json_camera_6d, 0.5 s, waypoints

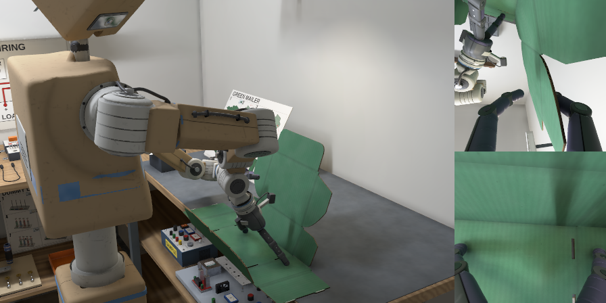R 104 262 1348, 38 80 45, 47 26 -85, 126, tips 0 -102 126, 0 104 128. L 97 75 1464, 64 6 -77, 76 4 64, 30, tips 0 28 146, 0 -18 145. Base. Camera 659, -2 -95 -30
{"right": {"position": [0.104, 0.262, 1.348], "rotation": [0.796, -0.538, 0.278, 0.468, 0.255, -0.846], "gripper": 0.126, "thumb": [0.000, -0.102, 0.126], "index": [0.000, 0.104, 0.128]}, "left": {"position": [0.097, 0.075, 1.464], "rotation": [-0.069, 0.998, 0.016, 0.764, 0.042, 0.643], "gripper": 0.030, "thumb": [0.000, 0.028, 0.146], "index": [0.000, -0.018, 0.145]}, "base": [0.000, 0.000, 0.000]}

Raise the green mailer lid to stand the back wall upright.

{"right": {"position": [0.104, 0.267, 1.347], "rotation": [0.796, -0.536, 0.282, 0.465, 0.244, -0.851], "gripper": 0.126, "thumb": [0.000, -0.101, 0.127], "index": [0.000, 0.100, 0.130]}, "left": {"position": [0.088, 0.036, 1.441], "rotation": [-0.167, 0.873, 0.458, 0.835, -0.122, 0.536], "gripper": 0.000, "thumb": [0.000, -0.006, 0.133], "index": [0.000, 0.019, 0.128]}, "base": [0.000, 0.000, 0.000]}
